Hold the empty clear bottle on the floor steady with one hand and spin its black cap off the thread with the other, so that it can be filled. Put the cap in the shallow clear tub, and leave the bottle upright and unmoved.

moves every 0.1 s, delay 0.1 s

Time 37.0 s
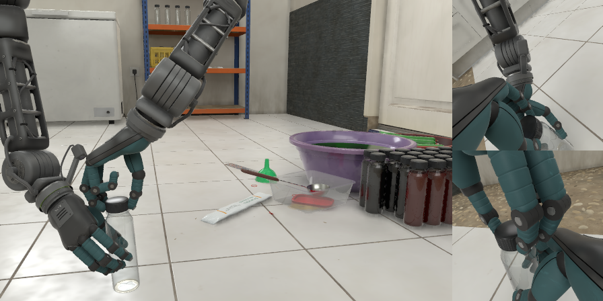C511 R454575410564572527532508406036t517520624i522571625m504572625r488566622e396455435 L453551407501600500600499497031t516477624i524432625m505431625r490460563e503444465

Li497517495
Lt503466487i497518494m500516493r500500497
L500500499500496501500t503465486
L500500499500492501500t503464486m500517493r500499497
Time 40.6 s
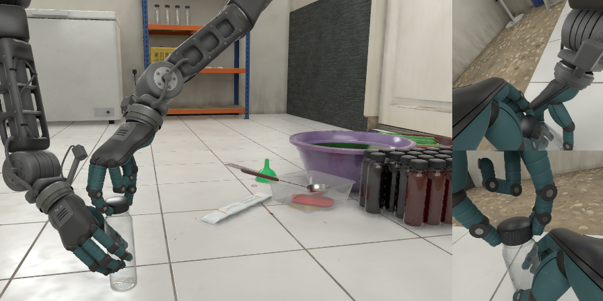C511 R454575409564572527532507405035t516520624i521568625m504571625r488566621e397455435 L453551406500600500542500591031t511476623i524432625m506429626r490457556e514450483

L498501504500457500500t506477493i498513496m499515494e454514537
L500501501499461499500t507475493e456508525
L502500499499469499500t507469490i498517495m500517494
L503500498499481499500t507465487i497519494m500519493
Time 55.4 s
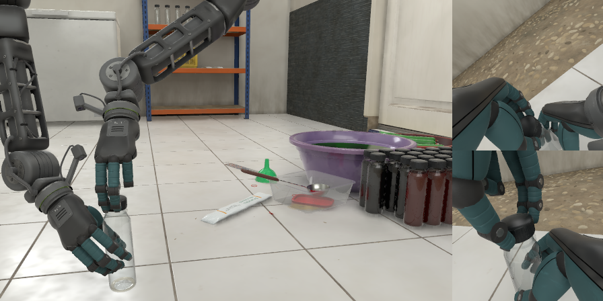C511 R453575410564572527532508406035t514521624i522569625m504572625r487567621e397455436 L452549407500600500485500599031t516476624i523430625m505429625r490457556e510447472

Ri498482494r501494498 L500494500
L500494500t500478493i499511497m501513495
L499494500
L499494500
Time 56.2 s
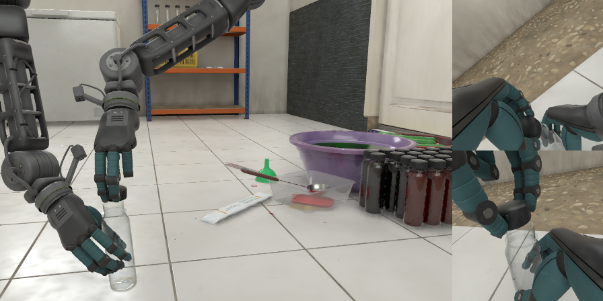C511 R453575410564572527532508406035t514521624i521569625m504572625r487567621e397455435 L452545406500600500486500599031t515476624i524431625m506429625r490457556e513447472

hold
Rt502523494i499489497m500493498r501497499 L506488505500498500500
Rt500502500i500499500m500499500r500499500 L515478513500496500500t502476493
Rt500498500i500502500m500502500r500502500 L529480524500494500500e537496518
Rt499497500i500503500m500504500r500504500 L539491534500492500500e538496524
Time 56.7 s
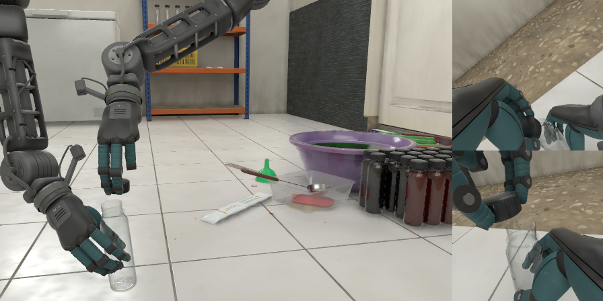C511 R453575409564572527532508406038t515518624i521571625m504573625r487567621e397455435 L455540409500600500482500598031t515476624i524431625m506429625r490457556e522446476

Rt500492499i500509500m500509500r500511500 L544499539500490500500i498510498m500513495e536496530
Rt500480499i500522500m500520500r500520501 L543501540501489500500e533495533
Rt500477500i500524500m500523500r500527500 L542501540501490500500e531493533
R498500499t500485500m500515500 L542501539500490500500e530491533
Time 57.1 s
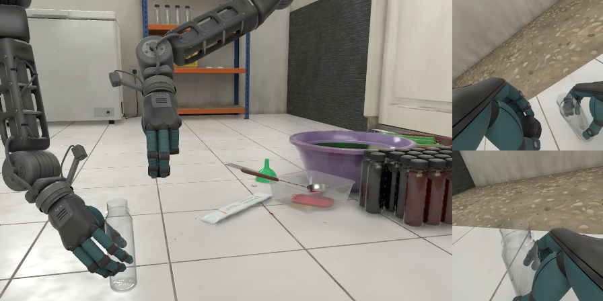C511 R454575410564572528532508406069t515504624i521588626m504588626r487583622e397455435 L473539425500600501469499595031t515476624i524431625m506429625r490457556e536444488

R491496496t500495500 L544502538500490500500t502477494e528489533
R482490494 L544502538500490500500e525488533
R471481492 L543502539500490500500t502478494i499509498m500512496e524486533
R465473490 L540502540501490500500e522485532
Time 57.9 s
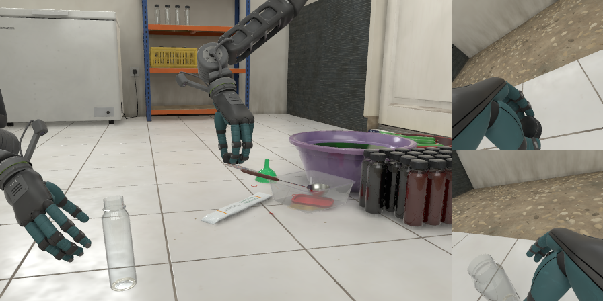C511 R436559404563572528532508406089t515494624i521598625m504598626r487599621e362447448 L507540455499600501444499583031t516476624i524431625m506429625r490457556e554432514

R493454497 L544501539500490500500t502478494i499509498m500512496e513479526
R494458498 L543502539500490500500t502476493i499510498e512480525
R496465498 L543502538501490500500e511480523
R497473498500500499500 L543502538501490500500e509480522
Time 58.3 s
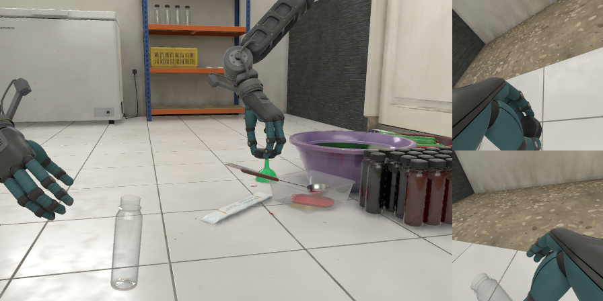C511 R433541403563572527532508406089t515494624i521598625m504598626r487599621e346438448 L525541471499600501433499574031t516476624i524431625m505429625r490457556e559423524

R499484499 L543501536500490499500e507481520
L540501534500491499500t501478493e506483517
L533501529500492500500e505486513
L525501523500494500500t501479494i498509498
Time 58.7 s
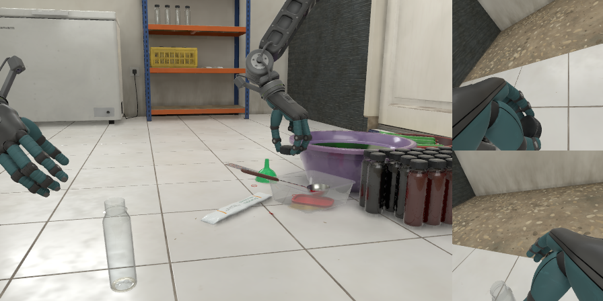C511 R432536403564572528532508406089t515494624i521598625m504598626r487599621e343435447 L541541485499600501424499565031t516476624i524431625m505429625r490457556e562416531

L513501512
L504500504
hold
hold
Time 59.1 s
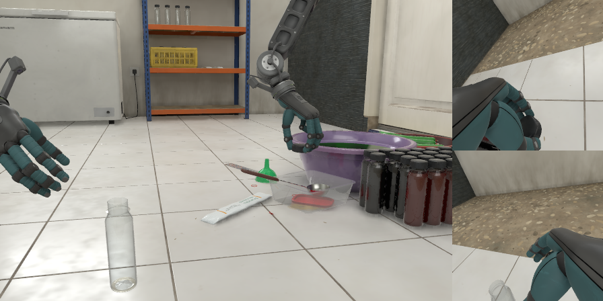C511 R432536403564572527532508406089t515494624i521598625m504598626r487599621e343435447 L546542490499600501421499562031t516476624i523430625m505429625r490457556e562415532

hold
hold
B501502503
B504510515
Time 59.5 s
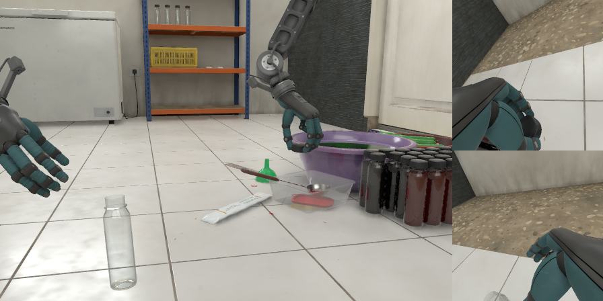C511 R432536403564572527532508406089t515494624i521598625m504598626r487599621e343435447 L546542490499600501421499562031t516476624i523430625m505429625r490457556e562415533

B508522532
B514534550
B519543563
B523547571
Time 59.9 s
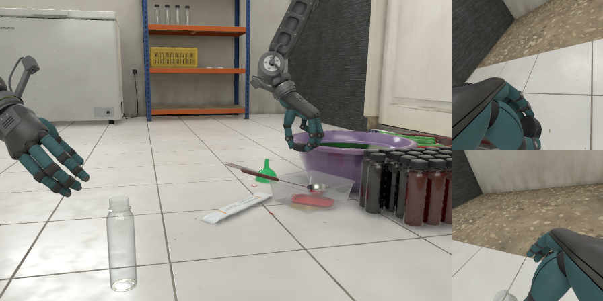C511 R448536404561572534541508409089t515494624i521598625m504598626r487599621e360435438 L553542502499600501416498554031t516476624i523430625m505429625r490457556e567415550

Lt500478494m501512496 B525547572
L498500499500500501500 B526542567
L495501498 B523534556
B518523541
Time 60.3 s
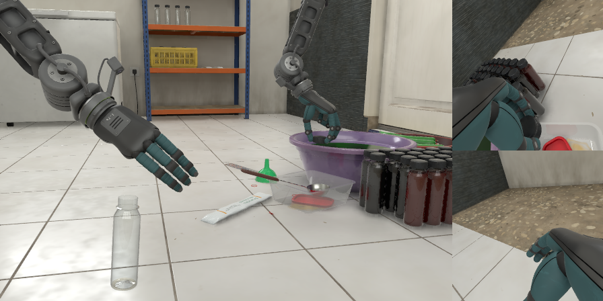C511 R485536411553572545558508419089t515494624i521598625m504598626r487599621e389435426 L570541527498600501407498537032t515476624i523431625m506429625r490457556e572415574

B510512522
hold
Lt501479494m500511496
hold
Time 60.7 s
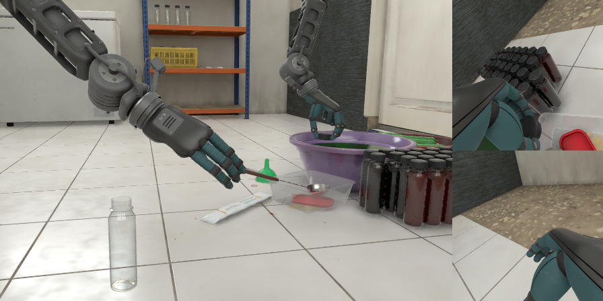C511 R496536413551572548562508422089t515494624i521598625m504598626r487599621e395435424 L573541533498600501405498531032t515476624i523431625m506429625r490457556e572415579

hold
hold
hold
hold
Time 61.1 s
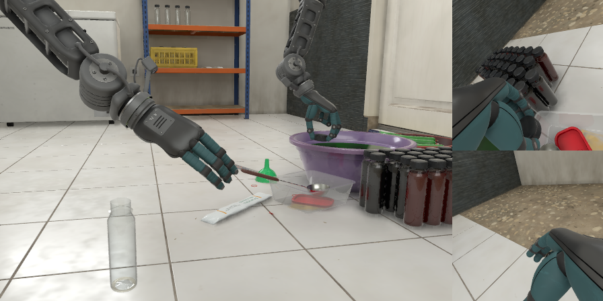C511 R494536412551572548562508422089t515494624i521598625m504598626r487599621e395435424 L572542533498600501405498531032t514476624i523431625m506429625r490457556e572415579

hold
Lt502478493m500512496
hold
hold
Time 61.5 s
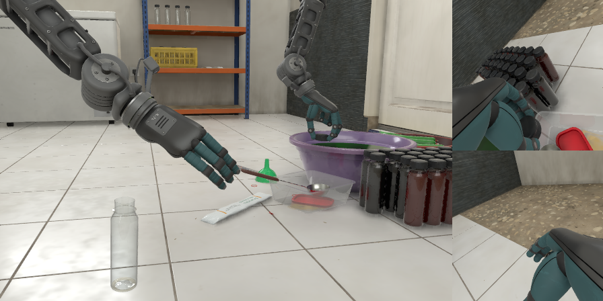C511 R494536412551572548562508422089t515494624i521598625m504598626r487599621e395435424 L571542533498600501405498531031t514476624i523431625m506429625r490457556e572415579

Lt503477493i499511497m500513496
Lt503476493
hold
L499501500
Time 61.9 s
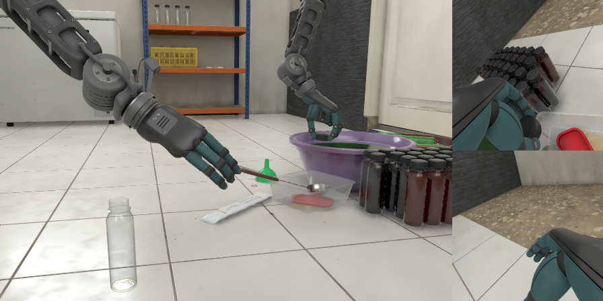C511 R494536412551572548562508422089t515494624i521598625m504598626r487599621e395435424 L572542533498600501405498531031t515476624i524431625m506429625r490457556e572415579

L498512497i498510497
L495526494t502477494
L492537491
L490541490
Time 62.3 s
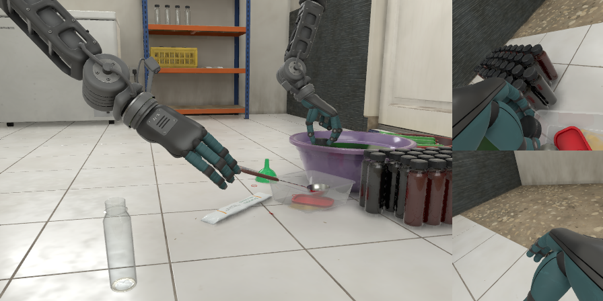C511 R494536413551572548562508422089t515494624i521598625m504598626r487599621e395435424 L571548532498600501405498531031t515476624i524431625m506429625r490457556e570422574

L491544490e485535472
L493544493500499499500t502478494i498509498m500512496e482535470
L497544496t502479494m500511496e479533469
L499544498i499508498
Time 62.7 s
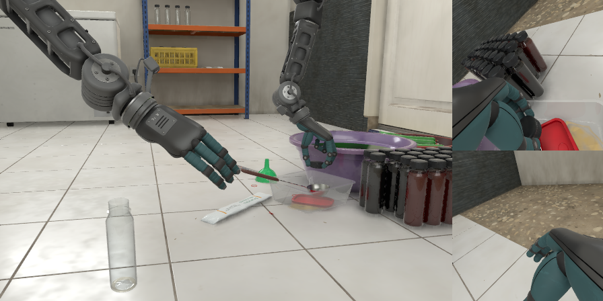C511 R494536412551572548562508422089t515494624i521598625m504598626r487599621e395435424 L567566528499600500405499531032t515476624i523431625m506429625r490457556e563436563

L500540499
L499535500t502478494i499509498
L500526501
L501520501
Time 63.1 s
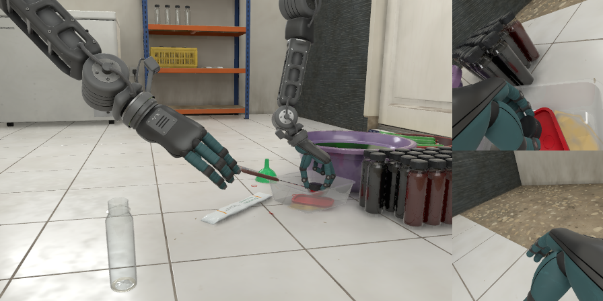C511 R494536412551572548562508422089t515494624i521598625m504598626r487599621e395435424 L567580528499600500405499530031t515476624i524431625m506429625r490457556e554445554

L502511501
hold
hold
hold
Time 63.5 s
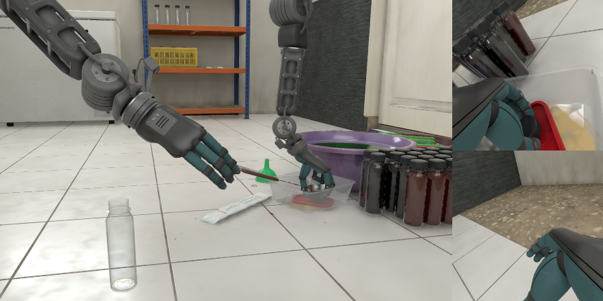C511 R494536412551572548562508422089t515494624i521598625m504598626r487599621e395435424 L567586528499600500405498530031t515476624i524431625m506429625r490457556e548449548

hold
hold
hold
L500502500
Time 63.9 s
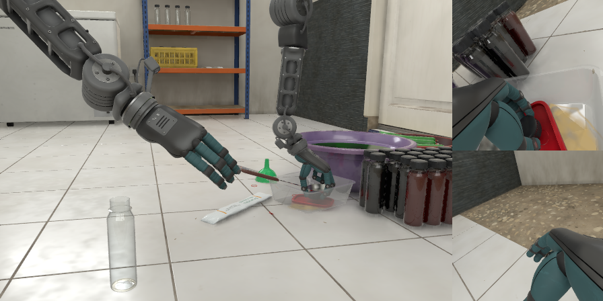C511 R494536412551572548562508422089t515494624i521598625m504598626r487599621e395435424 L567586528499600501405499530031t515476624i524431625m506429625r490457556e548449548

L500504500
L499506500
L499506499
L499506499
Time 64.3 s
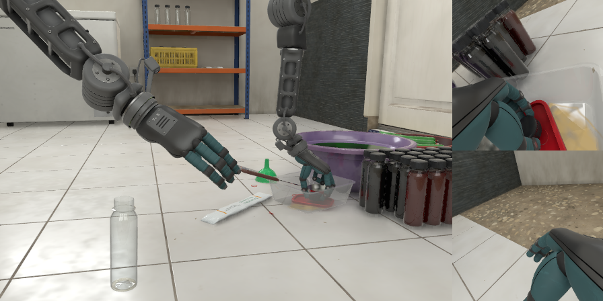C511 R494536412551572548562508422089t515494624i521598625m504598626r487599621e395435424 L567587528499600501405499530031t515476624i524431625m506429625r490457556e544450545

L500505500
L500504501
L500500500t503477493i498509498
Lt502477494
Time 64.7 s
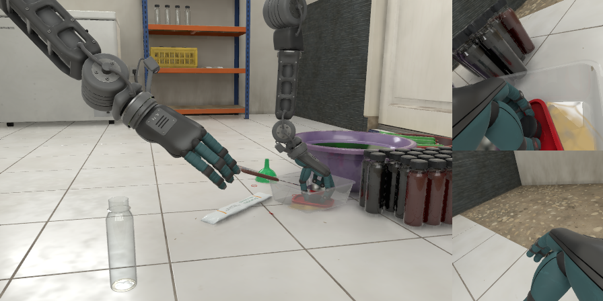C511 R494536412551572548562508422089t515494624i521598625m504598626r487599621e395435424 L567588528499600500405499530031t515477624i524431625m506429625r490457556e543451544

L499500500
hold
hold
hold
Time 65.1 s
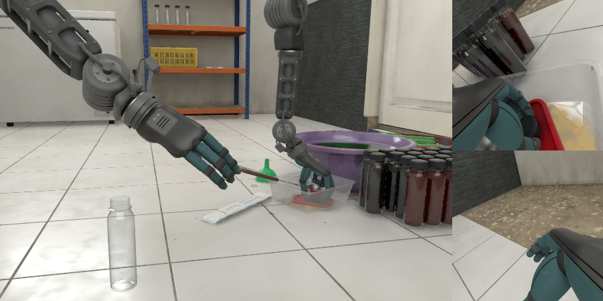C511 R494536412551572548562508422089t515494624i521598625m504598626r487599621e395435424 L567588528499600501405499530031t516476624i524431625m506429625r490457556e543451544

hold
L500500501500501501500t500487497i499506499m500507498
Lt500498500i500501500m500501500
Lt500502500i500498500m500498500
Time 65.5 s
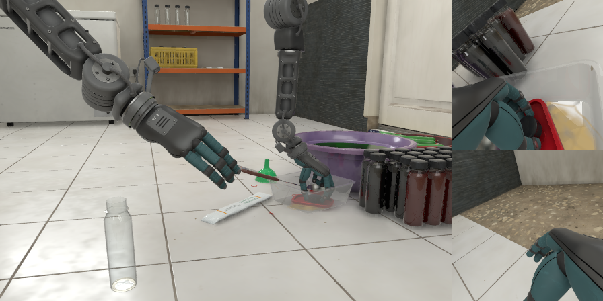C511 R494536412551572548562508422089t515494624i521598625m504598626r487599621e395435424 L567588528498600500405498531032t516477624i524430625m506429625r490457556e544451544

L500498500t500503500i500496500m500496500
L500488500t500507500i500493500m500493500r500501501
L501476500i500493500m500494500r500502505
L502464502t500504500i500496500m500498500r500503507
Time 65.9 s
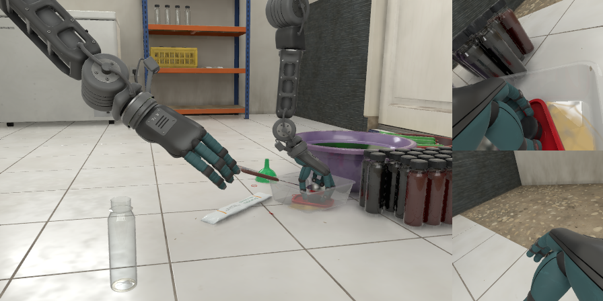C511 R494536412551572548562508422089t515494624i521598625m504598626r487599621e395435424 L567585527498600501405498531043t516482625i524425625m506423625r490457557e550447551

L502456502r500502506
L500450501r500501505e535464537
L499446499t499500500e532462534
L499446498e526462531
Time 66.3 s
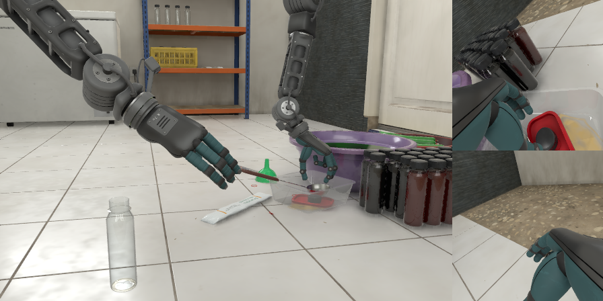C511 R494536413551572548562508422089t515494624i521598625m504598626r487599621e395435424 L567567528498600501405498531047t516484625i524422625m506422625r490460565e564433566

L500448499e519464529
L500455500e514468523
L500464501
L499477500
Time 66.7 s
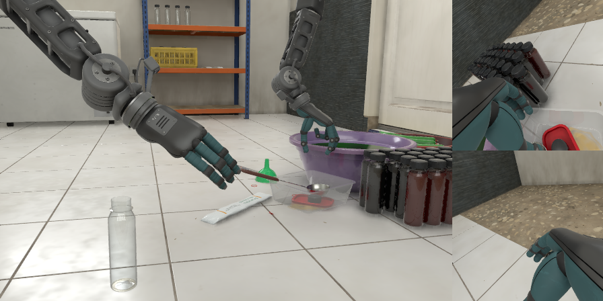C511 R494536412551572548562508422089t515494624i521598625m504598626r487599621e395435424 L568547528498600501405498531047t515484625i524422625m506422625r490460566e570420576

L499490499
hold
hold
hold
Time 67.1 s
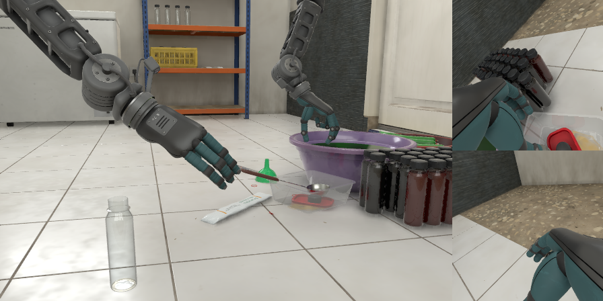C511 R494536412551572548562508422089t515494624i521598625m504598626r487599621e395435424 L567543528498600500405498531047t515484625i524422625m506422625r490460566e571418577

hold
hold
L500500500
hold
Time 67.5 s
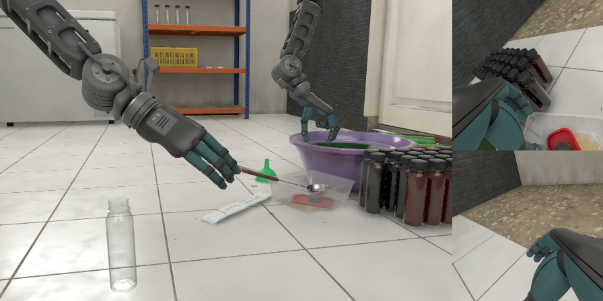C511 R494536412551572548562508422089t515494624i521598625m504598626r487599621e395435424 L567543528498600500405498531047t515484625i524422625m506422625r490460566e571418577

hold
hold
hold
hold
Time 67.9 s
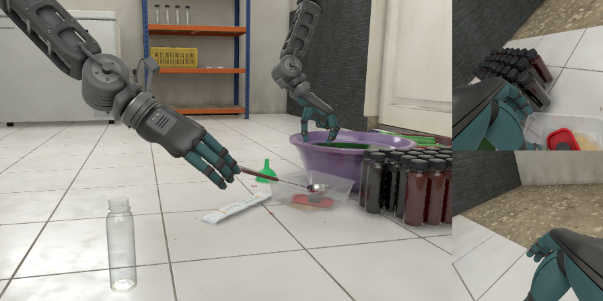C511 R494536412551572548562508422089t515494624i521598625m504598626r487599621e395435424 L567543528498600500405498531047t515484625i524422625m506422625r490460566e571418577

hold
hold
hold
hold
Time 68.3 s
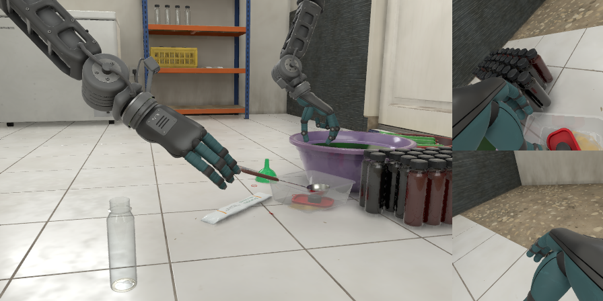C511 R494536412551572548562508422089t515494624i521598625m504598626r487599621e395435424 L567543528498600500405498531047t515484625i524422625m506422625r490460566e571418577

hold
hold
hold
hold
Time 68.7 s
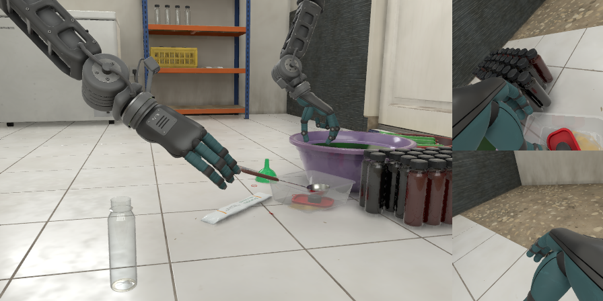C511 R494536412551572548562508422089t515494624i521598625m504598626r487599621e395435424 L567543528498600500405498531047t515484625i524422625m506422625r490460566e571418577

hold
hold
hold
hold
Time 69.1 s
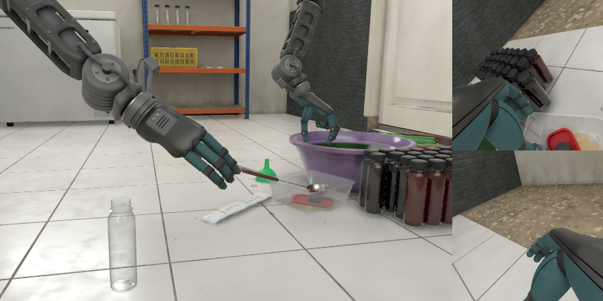C511 R494536412551572548562508422089t515494624i521598625m504598626r487599621e395435424 L567543528498600500405498531047t515484625i524422625m506422625r490460566e571418577

hold
hold
hold
hold
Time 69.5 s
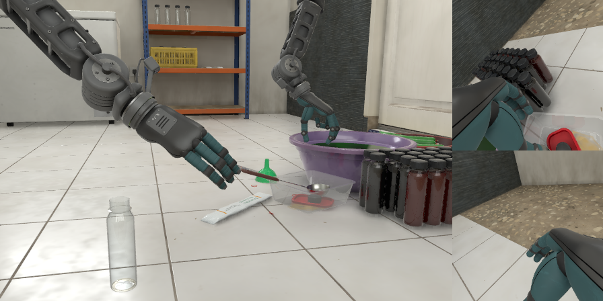C511 R494536412551572548562508422089t515494624i521598625m504598626r487599621e395435424 L567543528498600500405498531047t515484625i524422625m506422625r490460566e571418577

hold
hold
hold
hold
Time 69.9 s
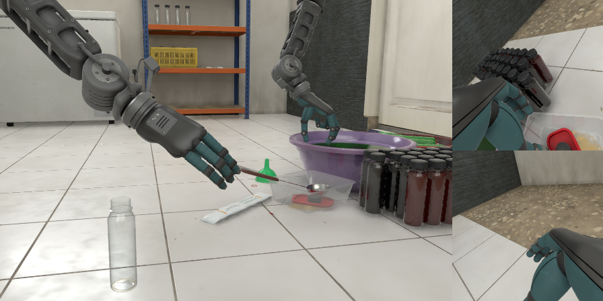C511 R494536412551572548562508422089t515494624i521598625m504598626r487599621e395435424 L567543528498600500405498531047t515484625i524422625m506422625r490460566e571418577

hold
hold
hold
hold
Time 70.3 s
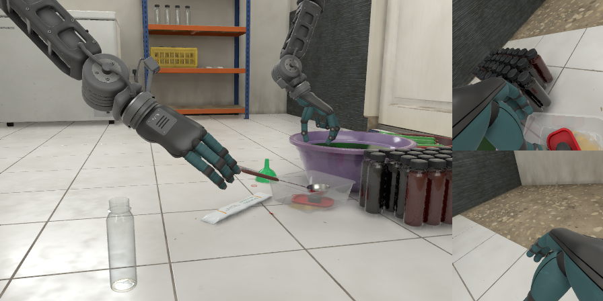C511 R494536412551572548562508422089t515494624i521598625m504598626r487599621e395435424 L567543528498600500405498531047t515484625i524422625m506422625r490460566e571418577

hold
hold
hold
hold
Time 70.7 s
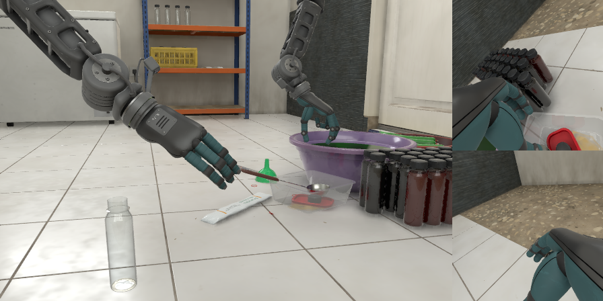C511 R494536412551572548562508422089t515494624i521598625m504598626r487599621e395435424 L567543528498600500405498531047t515484625i524422625m506422625r490460566e571418577

hold
hold
hold
hold
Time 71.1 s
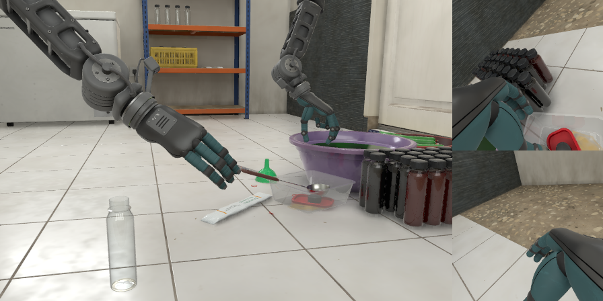C511 R494536412551572548562508422089t515494624i521598625m504598626r487599621e395435424 L567543528498600500405498531047t515484625i524422625m506422625r490460566e571418577

hold
hold
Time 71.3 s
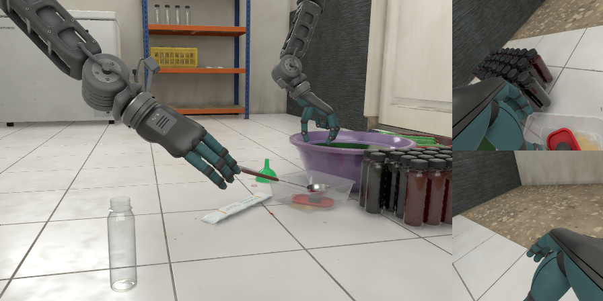C511 R494536412551572548562508422089t515494624i521598625m504598626r487599621e395435424 L567543528498600500405498531047t515484625i524422625m506422625r490460566e571418577

hold
hold
hold
hold
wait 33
done
